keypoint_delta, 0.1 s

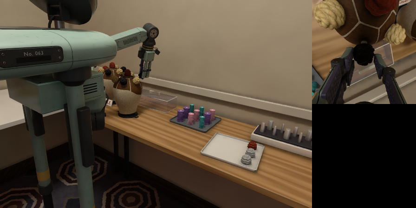R -65 269 1279, -15 96 25, -56 -29 78, 37. Base. Camera 518, 1 34 94, 100 -3 0

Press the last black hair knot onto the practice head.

R490512498495496508507503491 B500500500
